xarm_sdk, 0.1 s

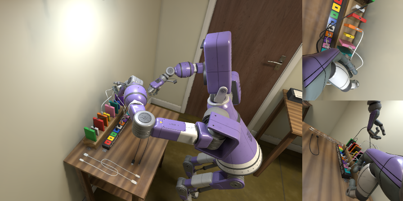R 515 -223 148, 20 29 -94, 42 84 35, 10, tips 17 30 106, 17 65 108, 7 44 74, -10 40 66. L 698 -15 315, 85 -52 -11, 1 -19 98, 14, tips 15 -32 125, 23 -61 125, 6 -61 125, -10 -40 66. Base. Camera 175 797 1049, 24 -71 -66, -92 -38 8
right.set_servo_cartesian([515.0, -222.8, 147.8, 159.5, 2.8, 152.1])
right.set_gripper_position(87)
right.move_thumb(17.1, 29.5, 106.0)
right.move_index(17.5, 65.0, 107.7)
right.move_middle(6.6, 43.7, 73.8)
right.move_ring(-9.8, 39.8, 66.0)
left.set_servo_cartesian([697.6, -14.5, 315.3, 96.4, -8.7, 57.8])
left.set_gripper_position(125)
left.move_thumb(15.1, -32.2, 124.6)
left.move_index(23.5, -61.4, 125.1)
left.move_middle(6.4, -61.4, 124.9)
left.move_ring(-9.8, -40.4, 66.3)
base.move(0.0, 0.0, 0.0)

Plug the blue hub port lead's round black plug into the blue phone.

right.set_servo_cartesian([532.5, -207.4, 157.5, 153.1, 3.0, 149.3])
right.set_gripper_position(83)
right.move_thumb(17.0, 29.5, 106.0)
right.move_index(17.1, 64.8, 107.6)
right.move_middle(6.6, 43.8, 74.0)
right.move_ring(-9.8, 39.8, 66.1)
left.set_servo_cartesian([696.7, -14.1, 315.7, 96.7, -8.6, 57.7])
left.set_gripper_position(128)
left.move_thumb(14.8, -31.8, 124.6)
left.move_index(23.6, -61.9, 124.8)
left.move_ring(-9.8, -40.1, 66.3)
base.move(-0.2, -0.1, 0.0)
